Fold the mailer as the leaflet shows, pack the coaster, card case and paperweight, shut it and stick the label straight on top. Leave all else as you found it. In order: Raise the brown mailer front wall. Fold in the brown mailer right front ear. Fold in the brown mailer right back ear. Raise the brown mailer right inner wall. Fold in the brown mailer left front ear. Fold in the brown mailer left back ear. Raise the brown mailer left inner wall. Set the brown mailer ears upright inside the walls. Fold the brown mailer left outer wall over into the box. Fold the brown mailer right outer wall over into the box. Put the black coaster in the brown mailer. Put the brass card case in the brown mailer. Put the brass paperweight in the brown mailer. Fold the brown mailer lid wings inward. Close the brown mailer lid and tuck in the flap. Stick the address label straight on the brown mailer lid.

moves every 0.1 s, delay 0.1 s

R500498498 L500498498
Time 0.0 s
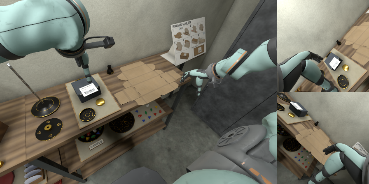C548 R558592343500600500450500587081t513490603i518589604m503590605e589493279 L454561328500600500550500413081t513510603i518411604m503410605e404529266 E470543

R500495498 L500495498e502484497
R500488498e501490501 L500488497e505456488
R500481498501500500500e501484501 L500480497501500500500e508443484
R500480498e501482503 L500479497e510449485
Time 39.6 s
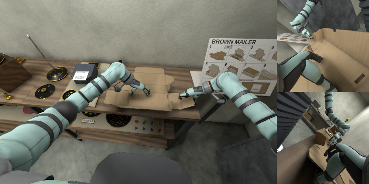C554 R558636337480598502402480509026t513513590i513566591m505537562e606590267 L496641349504600501400504509081t513511603i518410604m504410606e426598299 E506550

hold
L500513499
hold
Lt500498501
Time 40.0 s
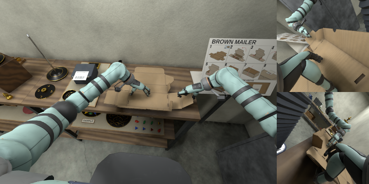C554 R556632337484599501402484509026t513513590i513566591m505537562e606588268 L496641349504600501400504509081t513511603i518410604m504410605e426598299 E506550

Rt501499500 Lm499498501
hold
R501500502
hold
hold
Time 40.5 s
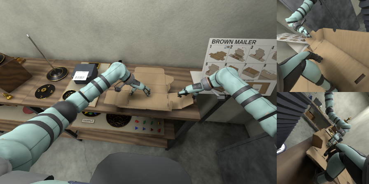C554 R556632337484599501402484509027t514512591i513566591m505537562e606588268 L496641349504600501400504509081t513511603i518410604m504410605e426598299 E506550

R498498501500500499500t500501500
R489488501500500496500
R479477502499499493500
R472475503499499494500 Lt499497501
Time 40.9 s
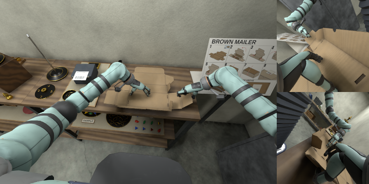C554 R554630337486599501401486509026t514512591i513566591m505537562e606587269 L496641349504600501400504509081t513511603i518410604m504411605e426598299 E506550

R469479503500500498500t499501500
R467484503 Lt499496501
R465489504
R464495504t500502500
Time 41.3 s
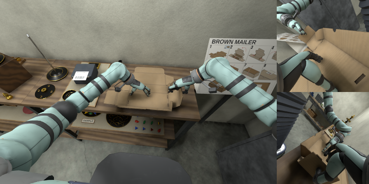C554 R541621338492600501401492508026t513513591i513566591m505537562e604583276 L496641349504600501400504509081t513511603i518410604m504410605e426598299 E506550

R468499504
R493498502 Lt500496501
R521498499
R534499498
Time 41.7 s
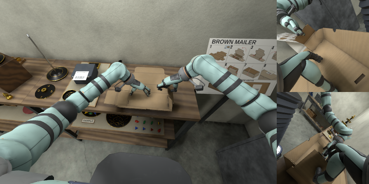C554 R531619339492600501401492508026t513513591i513566591m505537562e599583281 L497641349503600501400503509081t513511603i518410604m504410605e427598299 E506550

R535501498t500501499
R534505498
R533507499t500499500 Lt500495501
R531509499
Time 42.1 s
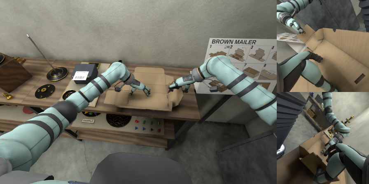C554 R545620338491600501401491508024t513514590i513566591m505537562e606582275 L496641349503600501400503509081t513511603i518410604m504410605e426598299 E506550

R527509499 L500511499
R520505500 L500502499t500494502m498498502
R514500500 L500491499
R512497499 L500475498t500495501
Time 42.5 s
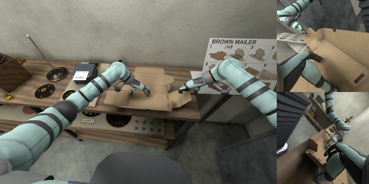C554 R556623337491600501401491508025t513513590i513566591m505537562e609582270 L496640349503600500400502509081t513509603i518410604m503409606e426597299 E506550

R511496497 L498460495t500501499m501501499
R510495496 L492457490500497500500t500505499m501502499
R510493496 L484461487500493498500m501502499
R507490498 L474476484500489497500
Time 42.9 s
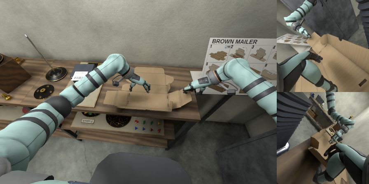C554 R561622335491600501401491508026t513513590i513566591m505537562e611580266 L494626346501600500400501507081t513507604i518410604m503409606e419592300 E506550

R504487499 L467490481499485497500e463509476
R502485500 L464497480499483496500
R500484499 L463500480500483496500
R500483498 L463500479500484496500
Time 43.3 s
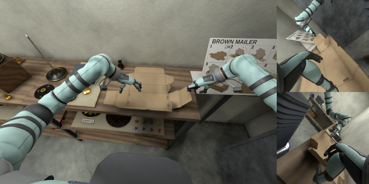C554 R564617335491600501401491508026t513513590i513566591m505537562e613577266 L482620339505600501401505486081t513510603i518410604m503410606e403595291 E506550

R500484499 L466500480500485496500
R500490499 L479500488500491498500
R500496499 L493500496500497500500
hold
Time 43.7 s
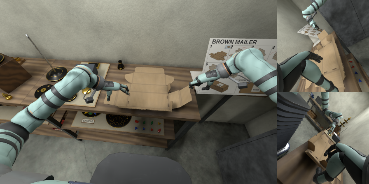C554 R564611335491600501401491508026t513513590i513566591m505537562e614574267 L469620332510599504407511466081t513510603i518410604m503410606e390597277 E506550

hold
hold
hold
R499498497
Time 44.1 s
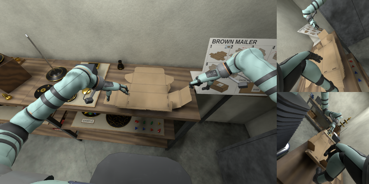C554 R564612335491600501401491508026t513513590i513566591m505537562e614574267 L469620332510599503407510465081t513510603i518410604m503410606e390597277 E506550

R498498496
hold
hold
hold
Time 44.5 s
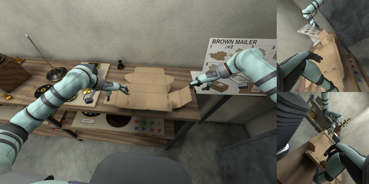C554 R564611335491600501401491508026t513513590i513566591m505537562e614574267 L469620332510599503407510466081t513510603i518410604m503410606e390597277 E506550

Rt500499502i499501503
Rt501495508i499507509
R500498498t501487513i499516513
Rt502480511i500520509
Rt500482505i501512504
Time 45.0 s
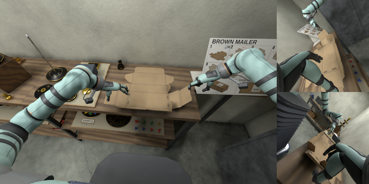C554 R564611334491600501401491508041t514505601i512579603m505537562e614574266 L469620332510599503407510466081t513510603i518410604m503410606e390597277 E506550

Rt498489500i501506500
hold
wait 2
Ri500501500 Lm500502500
Li498501500m500520498
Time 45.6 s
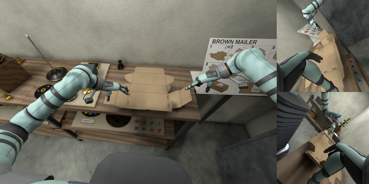C554 R564611334491600501401491508061t513490603i513589604m505537562e615574266 L469620332510599503407510466081t513510603i518410604m503411606e390597277 E506550

Li497501500m501543483
Li496500500m502545467
Lm502530464
Li498500500
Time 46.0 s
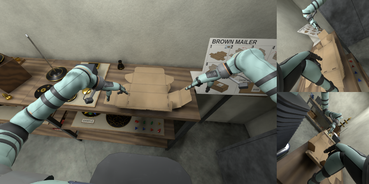C554 R564611334491600501401491508060t513490603i513588604m505537562e614574266 L469620332510599503407510466064t513510603i514411604m504457582e390597277 E506550

hold
Lm500502494
R499499499t500501500i500499500 Lt500499500i500501500m500501496
R484501502t500506501i500493501 L499505496500496499500t500494501i500506501m500500497
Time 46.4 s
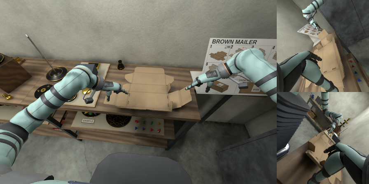C554 R564611334491600501401491508060t513490603i513588604m505537562e615574266 L469620332510599503407510466060t513510603i513411604m505463565e390597277 E506550

R463505505501500500500t500511501i500488501 L498513493500491499500t500491499i500511497
R451507506502500499500t500515501i500490500 L497518491500489500500t500488494i500515489e503516480
R448507506503500499500t500511500i500493499 L497519490500488500500t500487488i500513487
R449507506503500500500t500504500i500500499 L497519490501488500500t500489488i501510490
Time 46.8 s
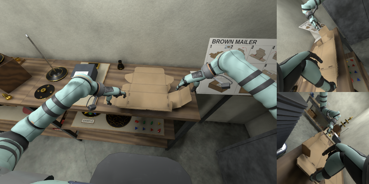C554 R548614337492600502401492508041t513503605i513574606m505537562e609577272 L468627329510599504412511454040t513498601i513427598m505463563e390601271 E506550

R449507507503501501500t500501500i500499500 L498519490501488500500t500493492i500503496
R451509507503501500500t500510500i500490500m500500499 L501519493500489500500i500503499
R453512506t500502500i500498500m500500501 L505517495500491500500t500497499
R464520504502500500500t500509499i500491499m500500499 L509513499500494501500t500497499
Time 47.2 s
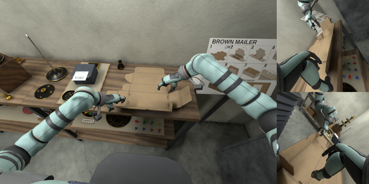C554 R526619341492600506401492508031t513509605i513569606m505537562e598582280 L468636326509599506421511439028t513489591i513433591m505463563e393608262 E506550

R479530502t500496500i500504500m500500501 L512509502t500499500
R492536500t500496500 L513506504t500499500
R499537499 L514504504
R501528499 L510503502
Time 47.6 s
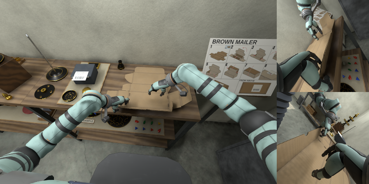C554 R518633342492599507401492508034t513508605i513571606m505537563e589589282 L473640327508599506424510436026t513487591i513434591m505463563e398612261 E506550

R500517499 L504500500
R500509499
R500508498
R504508498
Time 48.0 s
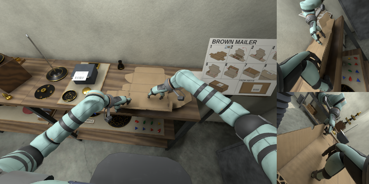C554 R518639342492599507401492508036t512506604i513572606m505537563e586593281 L475641328508599507424511436025t513487591i513434591m505463563e400612262 E506550

R509508498
R513508499
R514507499
R510508499499500498500t502492501
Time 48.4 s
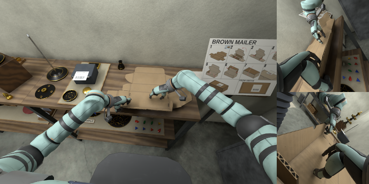C554 R521640343493599508401493508027t512515604i513572606m505537563e588593281 L475641329508599507424511436025t513487591i513434591m505463563e401612263 E506550

R503509499499501494500t502487501
R500509499499501494500t501483501
Rt502482501
Rt502483500i500501500
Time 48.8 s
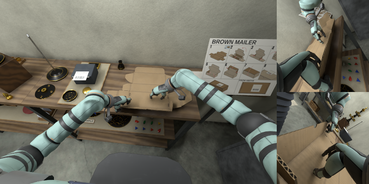C554 R521640343500600507400500509030t513512604i513571605m505537563e587592282 L475641329508599507424511436025t513487591i513434591m505463563e401612263 E506550

hold
Rt501487499
Rt501488499i500502500
Rt501491499 L502499501
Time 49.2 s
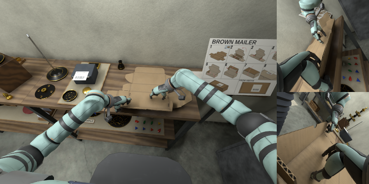C554 R521640343500600507400499509040t513502604i512571605m505537563e587592282 L475641329508599507424511436025t513487591i513434591m505463563e401612263 E506550

R504508499500500499500t500501500i501497500m500500499 L502499502
Rt500516500i501486499m500500498 L502499502
Rt501529498i503474496m500500497
Rt501535496i503468494m500500497
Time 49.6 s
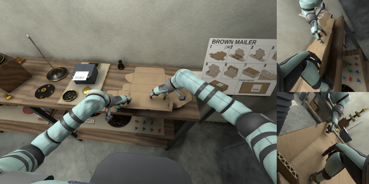C554 R521640342500600507400499509041t513501604i512571605m505537561e587592282 L475641329508599507424511436025t513487591i513434591m505463563e401612264 E506550

Rt502530496i503478496m500500497
Rt500499500i498519503m500500502
Rt501491501i498527505m500500502
Rt500487501
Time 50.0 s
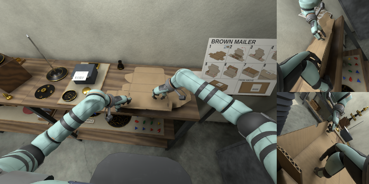C554 R522640343502600507400501509017t512516604i514553604m505537560e587591282 L475641329508599507424510436025t513487591i513434591m505463563e401613264 E506550

R503507499500500502500t500487500i498520501m500500502 L500499500
R509507498500500502500t500487500i499520500 L503498500
R512506498500500503500t500487500i499520500 L504498500
R512506498t501486500i500514499 L504499500
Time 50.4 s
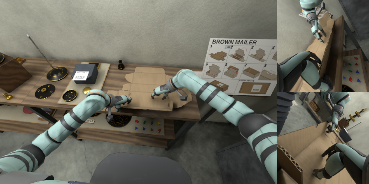C554 R523640342500600507400499509031t512511604i513573605m505536562e589592281 L476641329508599507424511436025t513487591i513434591m505463563e402613264 E506550

R508507499500500499500t501487500i500498500 L503499499
R504507499499500497500t502489500i500492501
R502507499499500496500
R502507499500501495500t502499500i501492501 L501499500
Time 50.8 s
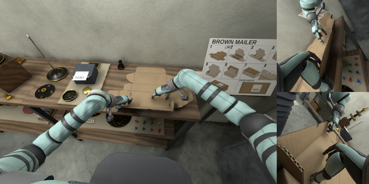C554 R525640342502600507400501509047t512499604i512579605m505537563e589591281 L477641329508599507424511436025t513487591i513434591m505463563e402613264 E506550

Rt500507500i501491501
R502508500499500497500t499509500i501489501
Ri501488501
Ri502487501
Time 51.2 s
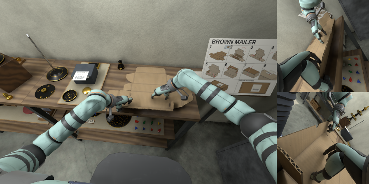C554 R524640342503600507400502509041t513504604i512578604m505537563e589591282 L477641329508599507424511436025t513487591i513434591m505463563e402613264 E506550

Ri502487501
R504510499500500499500i502486501
R505511499500500502500i502485501 L501498502
L500494508500503500500
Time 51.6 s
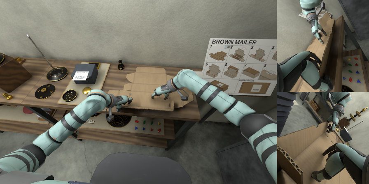C554 R524640342500600507400500509037t512506604i512575605m505537563e589591281 L477641329508599507424511436025t513487591i513434591m505463563e402613264 E506550

Rt501501501i502488500 L500490514500508500500
R505511500499500499500 L504488516500512500500e498488524
L508488515500515500500e502488526
L513489512500517500500e505488526
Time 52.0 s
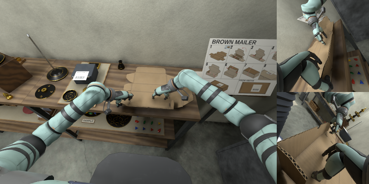C554 R524640342500600507400499509036t512506604i513572605m505537563e590592281 L478637335509599506416511447026t514487591i513434591m505463563e402609271 E506550

Rt501501501 L517490509500517500500t499499499
L520491505500516500500
L521494501500516500500
L522496497500517500500
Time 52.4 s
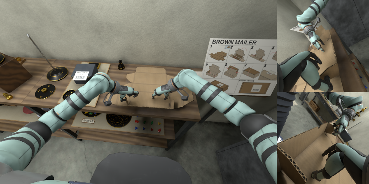C554 R525640342500600507400500509036t512506605i513572606m505537563e590591281 L485634337511599503405511471026t513487591i513434591m505463563e405605282 E506550

Rt502502500 L522499493500517501500
L520502489500516501500t500499499
L519505485499516500500
L515509482499514500500t501499499
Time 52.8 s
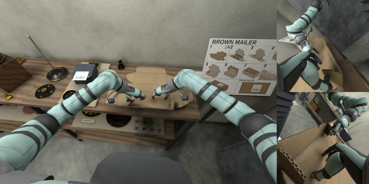C554 R524640342500600507400499509036t513506604i513572606m505537563e590591281 L493634333511599501401511496025t513487590i513434591m505463563e410603288 E506550

L511509484500511500500
L503500497500506500500t501500500
Ri501489499 L495491510
L488488514t501501500
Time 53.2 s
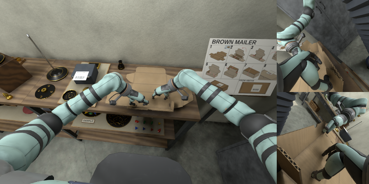C554 R524640342500600507400499509036t513506604i513572606m505537563e589591281 L495636330511599499401511509025t513486590i513434591m505463563e413603289 E506550

Ri501490499 L484490512t502501501
L480493507t501501501e488496497
L478496506500499500500t500500501
Ri501493500 L480497517500495500500t499500500
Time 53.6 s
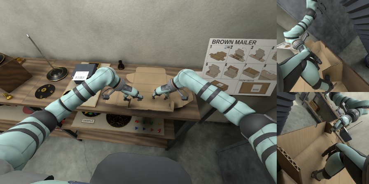C554 R525640342501600507400500509034t513507604i513570605m505537563e590591281 L487632334511599499401511509025t515487590i513434591m505463563e409600290 E506550

L483498531500491501500t499500500
Ri501494501 L485498537500489501500
L486500538500489500500
L488505536500491500500
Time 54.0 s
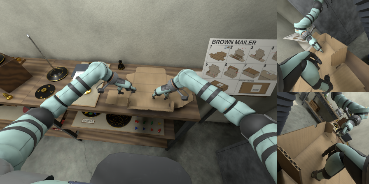C554 R525640342500600507400500509034t513507604i513570605m505537563e589591281 L479632347511599500401511496025t514487591i513434591m505463563e407597292 E506550

Ri501495500 L491511533500494501500
Ri501495500 L494516530
L497519527501499500500
Ri501496500 L500520516
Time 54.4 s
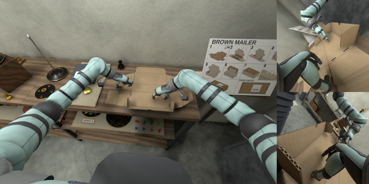C554 R525640342500600507400499509034t513507604i513570605m505537563e590591281 L475638361511599500401511489025t514487591i513434591m505463563e413595297 E506550

Rt501501501 L503518505
L506510500
Ri500497501 L508503499
Rt501500500 L508500499
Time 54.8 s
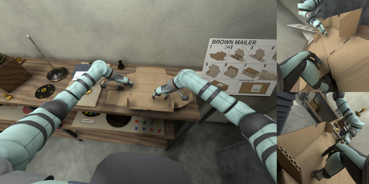C554 R525640342501600507400500509034t513507605i513570605m505537563e590591281 L476644364511599501401511488025t513487590i513434591m505463563e418596298 E506550

L509499500
L507495500
Ri501498500 L505490500
Ri501499500 L508484500t500498499
